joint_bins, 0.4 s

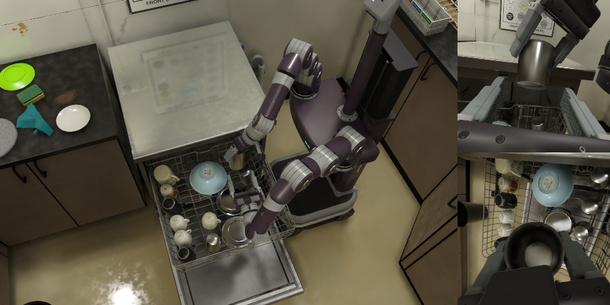R joints -42 33 -8 98 150 -47 -49, 475 70 883, 41 -13 -90, -87 -36 -35, 73. L joints 23 77 -24 95 -112 -108 -154, 479 154 846, -8 -99 8, -100 8 -5, 82. Torso joints 517. Base. Camera 753 857 2241, -16 -50 -85, -95 31 0

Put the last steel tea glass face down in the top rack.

128 128 128 128 128 128 128 171 118 120 130 138 133 136 126 222 128 128 128 128
